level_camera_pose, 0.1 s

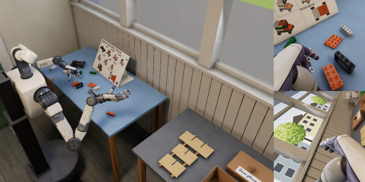R -115 1043 1272, 70 -36 62, 66 -1 -75, 96, tips 15 -12 123, 21 106 124, 4 106 125, -13 107 122, -28 104 102. L -584 1356 1784, 17 89 -42, -92 -1 -38, 58, tips 15 3 125, 16 -96 126, 7 -44 74, -10 -40 66, -22 -39 60. Base. Camera 1410, -1 65 76, 100 2 0
R471761568570464562566499425096t500500500i500500500m500500500r500500500l500500500 L354839696517589458408499462058t500500500i500500500m500500500r500500500l500500500 B500500500

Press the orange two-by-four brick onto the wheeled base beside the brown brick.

L355842693518589458408500460054t500497500i500503500
